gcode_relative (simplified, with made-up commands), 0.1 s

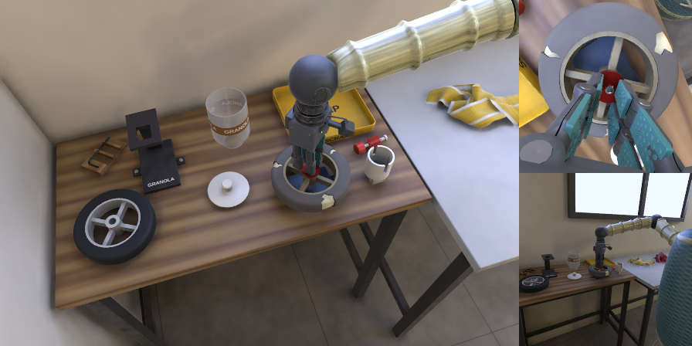R 665 -226 899, -1 1 -100, -21 98 1, 18. Camera 349 189 1612, 43 -37 -82, -71 -70 -6

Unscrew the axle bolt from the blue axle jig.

G91 G1 X0.1 Y-0.7 Z-0.7 A0.0 B0.0 C-7.2 S17.9
